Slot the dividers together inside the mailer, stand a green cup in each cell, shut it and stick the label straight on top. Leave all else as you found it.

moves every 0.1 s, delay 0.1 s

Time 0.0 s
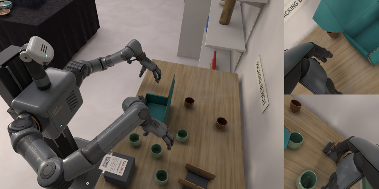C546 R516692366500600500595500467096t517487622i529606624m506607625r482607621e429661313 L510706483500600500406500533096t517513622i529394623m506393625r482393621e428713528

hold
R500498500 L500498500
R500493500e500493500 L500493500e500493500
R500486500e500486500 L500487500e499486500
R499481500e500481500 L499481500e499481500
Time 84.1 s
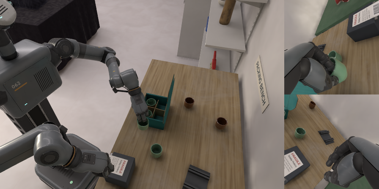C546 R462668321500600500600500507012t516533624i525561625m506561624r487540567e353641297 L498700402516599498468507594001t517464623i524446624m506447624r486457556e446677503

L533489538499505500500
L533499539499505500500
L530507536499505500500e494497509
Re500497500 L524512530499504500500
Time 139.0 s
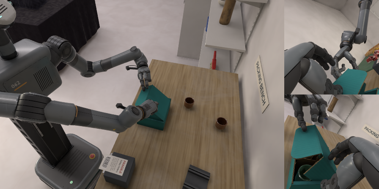C546 R507700409509594533570470564048t517515623i527579624m506579624r487540567e413622351 L502689444514557419493582556047t517485623i526421625m506421625r487460566e412701500

R498503500i500498500 L508517496t499501500
R498503500 L508516497
R499502500i500499501 L507513498t498502500
R499502500i500499501 L505509498t498503500
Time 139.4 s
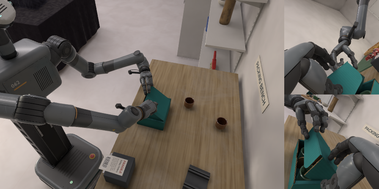C546 R506700410510594533571470564047t517515623i526578624m506579624r487540567e412623350 L505696443514557419494582556046t518484623i526421625m506421625r487460566e414701497

R499502500 L503505499
L502502500
Ri500499500
hold
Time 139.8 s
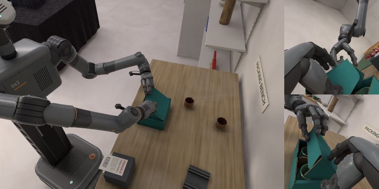C546 R506701409510594533570470564048t517515623i526579625m506579624r487540567e412623350 L506697442514557419494582556048t518485623i526421625m506421625r487460566e415702496

Ri500499500 Lt497502500
R500502501 L501501500
R499503501 L500502500
R497504501i500500499 L499504500
R495506502500501500500 L498506501500501500500
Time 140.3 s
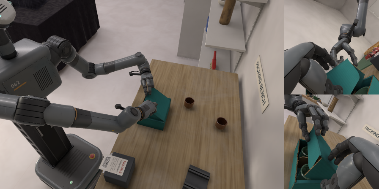C546 R506701410510594533571470564048t517515623i526579625m506579624r487540567e412623349 L506698442514557419494582556049t517486623i526421625m506421625r487460566e415702496

R494508503i500499500 L497508502500502500500t497501501
R492509503500501501500 L497510502
R492509503 L496510503500501499500
R492508504499501500500 L494509504500502499500
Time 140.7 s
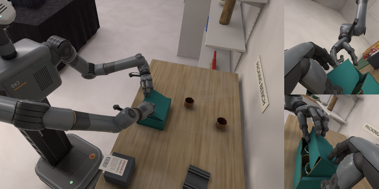C546 R503704410510594533572470563048t517515623i527580625m506579624r487540567e412625347 L505702443513557419494582556050t516487624i526421625m506421625r487460566e414702496

R494506503499501500500 L492505505t499498499
R496504502i500497500 L491500507
R497505501500500500500 L491496510
R497506501i500496499 L493492515t499498499
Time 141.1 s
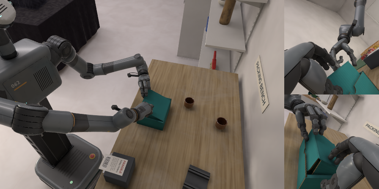C546 R501707412510594533573471562048t517515623i527580625m506579624r487540567e411627344 L501703446512557418496582557049t516486624i526421625m506421625r487460566e412702497

R497506501 L496489519t501499500
R497508501 L499486522
R497510501i500497500 L503485525
R497510500 L506484527
